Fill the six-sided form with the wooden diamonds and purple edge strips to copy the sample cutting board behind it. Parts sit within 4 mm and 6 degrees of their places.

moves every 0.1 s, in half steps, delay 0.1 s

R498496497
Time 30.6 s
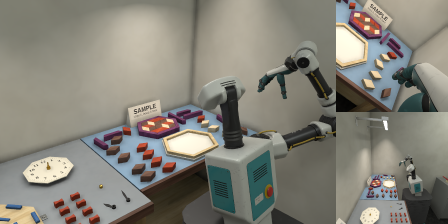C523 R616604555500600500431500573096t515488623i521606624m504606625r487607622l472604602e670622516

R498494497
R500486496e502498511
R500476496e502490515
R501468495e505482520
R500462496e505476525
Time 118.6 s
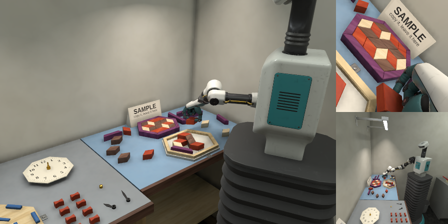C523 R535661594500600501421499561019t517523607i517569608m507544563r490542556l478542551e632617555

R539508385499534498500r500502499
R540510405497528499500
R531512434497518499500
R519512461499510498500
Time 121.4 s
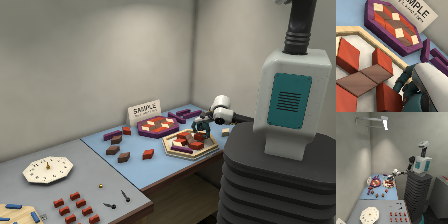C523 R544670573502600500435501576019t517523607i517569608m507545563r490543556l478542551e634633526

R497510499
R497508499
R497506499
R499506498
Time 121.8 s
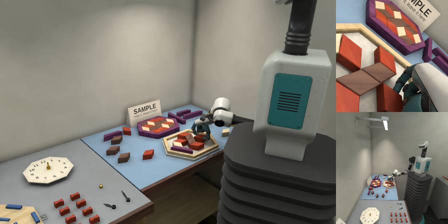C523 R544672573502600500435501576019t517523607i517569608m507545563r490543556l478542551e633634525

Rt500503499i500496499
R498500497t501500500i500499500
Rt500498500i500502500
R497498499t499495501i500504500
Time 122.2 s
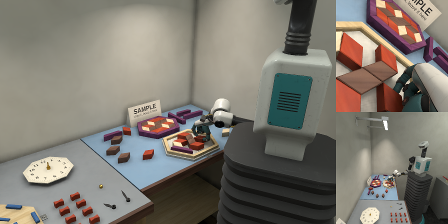C523 R544673573502600500435501576020t518522607i517570608m507545563r490543556l478542551e633634524

Rt498494500i499507499m500499503r500499502l500499501
Rt498495500m500499506r500496504l501497503
Rt499498499i499503500r500499505l500499504
R499496498t500500499m500500506r500499503l501498504
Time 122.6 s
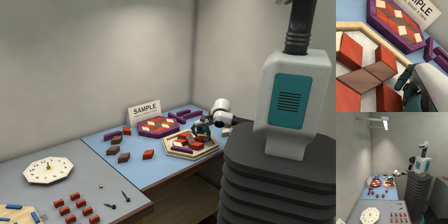C523 R544673573502600500435501576029t516516607i516577607m507544568r490540559l478540553e633634525

R499484498m500500506r500500506l501499506
R498470497
R496458498r500500505
R496454498r500500502
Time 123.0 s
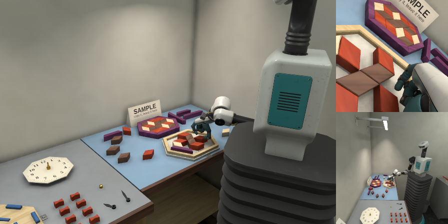C523 R544668573501600500435501576028t516517606i516577608m507543574r490540565l479539559e634633527

R497456499
R499464498
R499478498
hold
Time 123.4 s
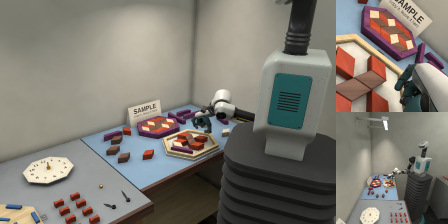C523 R544661573501600500435501576028t516517606i516577608m507543574r490540566l479539559e634631532

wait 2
Rt500500501i500501502
Rt502496508i499507510
Rt503487515i498518516
Rt498477516i499523514
Rt497477509
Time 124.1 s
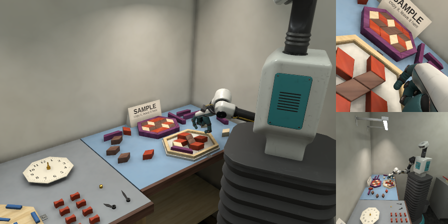C523 R544661573502600500435501576042t518509618i514590622m507543574r490540566l479539559e634631532

Rt498483502i501507501
Rt499492499i501504499
hold
hold
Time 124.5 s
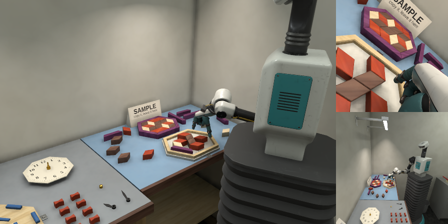C523 R544661573502600500435501576070t515488623i515603624m507543574r490540566l479539559e634631532

R502490508500508500500t500503501i500496501
R509484520500518500500t500511501i500488501
R518482536503530501500t500511501i500489501
R525486548503538501500t500513500i500487500
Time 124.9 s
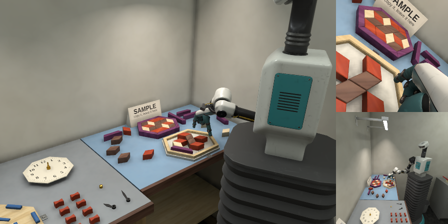C523 R545659576501600500441501581060t515495625i515596625m507543574r490540566l479539559e636628537

R529490555503544501500t500511500i500488500
R530492556503546501500t500512500i500487500
R530494556503546501500t500513500i500488500
R529494557503546501500t500512500i500488500
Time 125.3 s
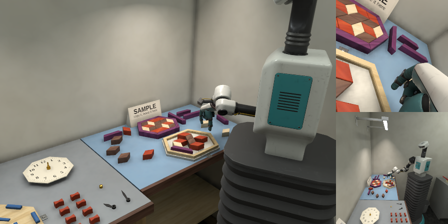C523 R552658587500600501469499595038t515509624i515582625m507543574r490540566l479539559e638621546

R529496557502546499500t500510500i500489500
R530498556502546499500t500509500i500495500
R530498556503546498500t500498500
R530500556504546500500t500503499i500494499m500500499r500500499
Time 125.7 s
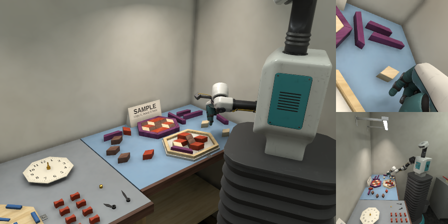C523 R559658599501600502501498600021t515521625i515571625m507543574r490540566l479539559e636617553

R530498556504546500500t501503500i500498500m500500501r500500501
R529500555502546499500t500505499i500497499m499500500r499500500
R530500556502546499500t500503500i500502500m500500501r500500501
R530502556503546498500t500502500i500497500r500500499
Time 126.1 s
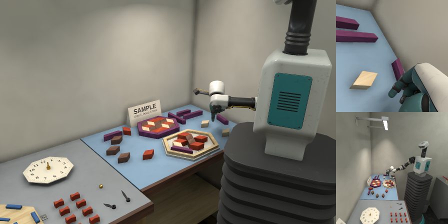C523 R565658611502600503533496594017t515524624i515568625m506543574r490540566l479539559e631615558

R530502556503546498500t500498501i500502501r501500500
R529504555503546498500t500503500i500497500r500500499
R529504555503546498500t500500501i500502500r500500501
R529506555503546498500t500501500
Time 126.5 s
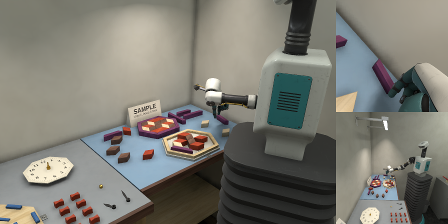C523 R572659623504600504562494578016t515525624i515567625m507543574r490540566l479539559e623616560

R529506557503546498500
R529508555501544497500
R526508549501540497500
R521508541503534498500
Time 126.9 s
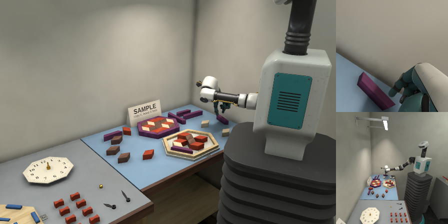C523 R578662635506600503583493555016t515525625i515569625m507543574r490540566l479539559e611617562

R515510526503522498500
R511508515502514499500
R506504506
hold
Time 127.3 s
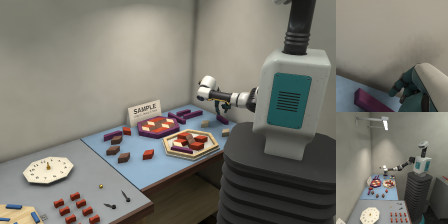C523 R581664640508600503591492541017t515525625i515569625m507543574r490540566l479539559e604616563

hold
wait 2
R501496497
R502494496
hold
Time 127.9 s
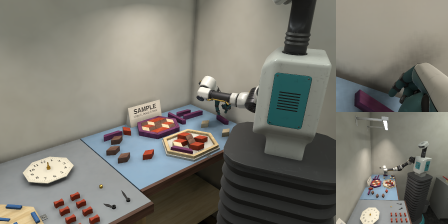C523 R581664640508600503591492541017t515525625i515569625m507543574r490540566l479539559e604616563

hold
R501496497
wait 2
R499508498
R498520497501500497500
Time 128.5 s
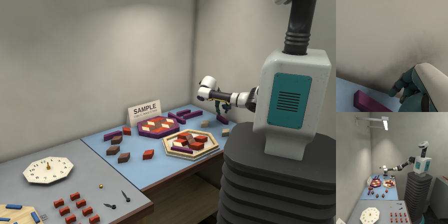C523 R582665640508600503591492541017t515525625i515569625m507543574r490540566l479539559e604616563

R498530497
R498532497t500505500i500496500
R499522498
R501510497t500505500
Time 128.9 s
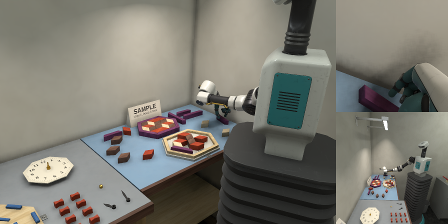C523 R581671640509600503591491541012t515528625i516567625m507543574r490540566l479539559e600618561

Rt500505500i500496500
Rt500504500i500496500
Rt500505500i500496500
Rt500501500i500499500
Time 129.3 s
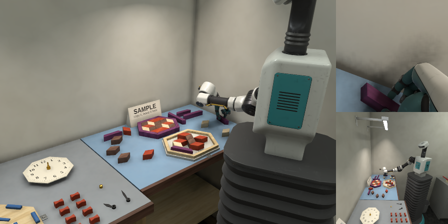C523 R581672640509600503590491541007t515532625i515564626m507543574r490540566l479539559e600619561

Rt500505498i500495498m500500499r500500499
Rt500510497i501491497m500500497r500500497l500500498
Rt501512496i502489497
R501488497m500500497r500500497l501500497
R501472497m500500497r500500497
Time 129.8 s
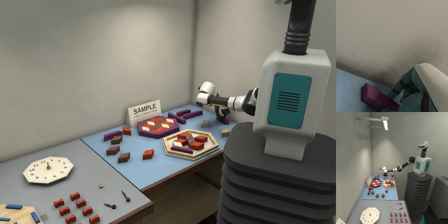C523 R581672640509600503591491541005t515533624i516563625m507544572r490540564l479539557e601618561

R499456498i501489497m500500497r500500497l501501497
R498444497m500500497r500500497
R490446487500496500500
R479452475500488500500m500500497r500500497l500500498
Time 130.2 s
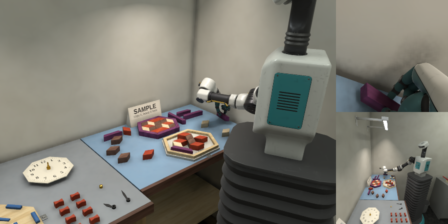C523 R581663640509600504590490542005t515533624i515563625m507544568r490540561l479540554e605616563

R460466459499480503500
R443476441499470503500
R433484425498462501500m500500497r500501498l500501499
R432488415500460500500
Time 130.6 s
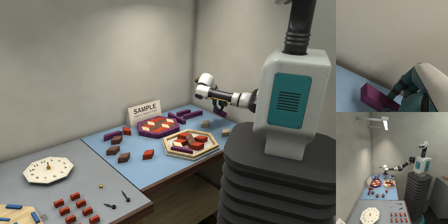C523 R572657631507600505582492556005t515533624i515563625m507544566r491540558l479540553e608620559

R434492411500460500500
R437494407498458501500m500501499r499501499l500501499
R440498408497458499500
R440500408500460500500
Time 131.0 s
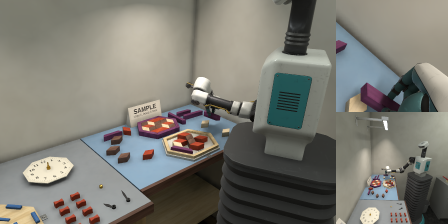C523 R557656611505600506559492580005t515533624i515563625m507545563r490542557l479541551e607630547

R441504410500462500500r500502499
R441506414500466500500
R449510428500472500500
R461514449501480502500
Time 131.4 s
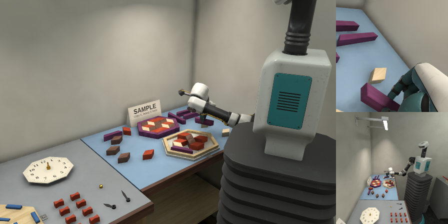C523 R545658594504600508539491592006t515533624i515563625m507545563r490543556l478541551e600638530

R477516469501488502500
R490510487
R498504497
hold
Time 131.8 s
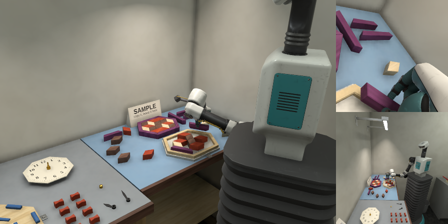C523 R542660590503600508534491594006t515533624i515563625m507545563r490543556l478541551e598640525

R501498497
hold
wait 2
R498498497
R497498495501500497500
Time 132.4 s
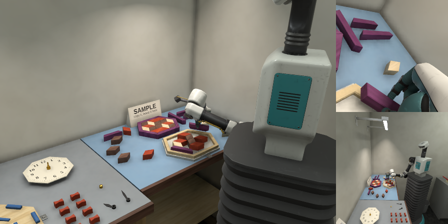C523 R542661590503600508534491594006t515533624i515563625m507545563r490543556l478541551e599640525

R497502495
R498506497502500499500
R499508498
R499508498
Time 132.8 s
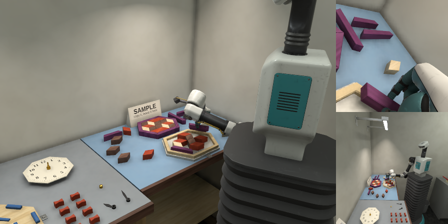C523 R542662590504600509534490594006t515533624i515563625m507545563r490543556l478541551e598640523

R501510497
R501510497
R501508497
R499506498
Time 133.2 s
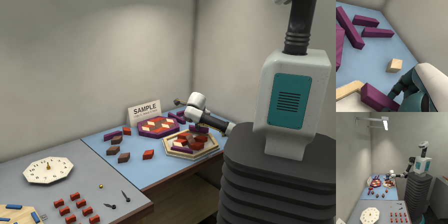C523 R542664590504600509534490594006t515533624i515563625m507545563r490543556l478541551e599640523

R499508498
R499508498
R499508498
R499508498
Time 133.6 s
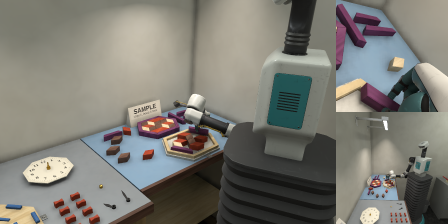C523 R542667590504600509534490594006t515533624i515563625m507545563r490543556l478541551e599640522

R499506498
R501502497t500508498i501492498
R501500497t500503499i500497499
Rt500499500i500501500
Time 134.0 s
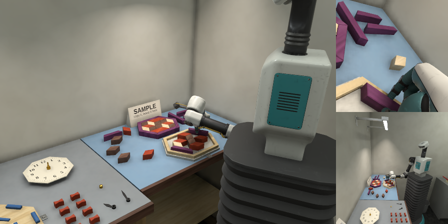C523 R542668590504600509534490594006t515533624i515563625m507545563r490543556l478541551e599640522

R499498498t500497500i500503500
Rt500495500i500505500
hold
Rt500496500i500502500m500499503r500499502l500499501
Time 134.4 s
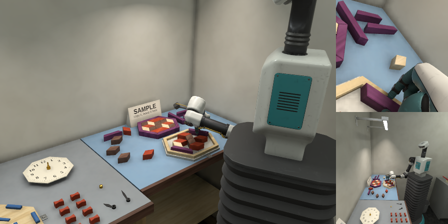C523 R542668590504600509534490594012t515529624i515567625m507545563r490543556l478541551e599640522

Rm500499506r500500504l501497503
R499488498r500499505l500498505
R499474498m499500506r500497505l500499503
R497462511498504501500t500499500m499500505r500497504l500500502
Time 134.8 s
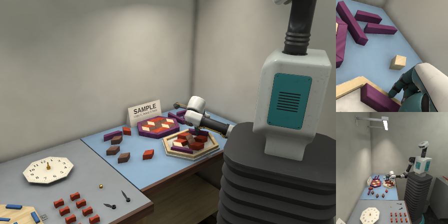C523 R542667590504600509534490594014t515526624i515568625m507544568r490542560l479539555e599640522

R493462532497512502500m499500505r500498503l501500502
R488470563492524502500m500500502r500501503
R481476594489534504500m500500502r500500502
R478482610488538507500r500500502l500500502
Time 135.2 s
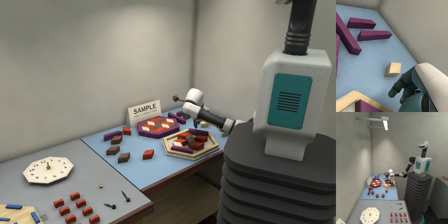C523 R540661599503600505544494589015t515526624i515568625m506543573r490540564l479539557e591635535

R480488609491538508500
R486496587492532507500l500500502
R490500559496522505500
R495502528498512504500
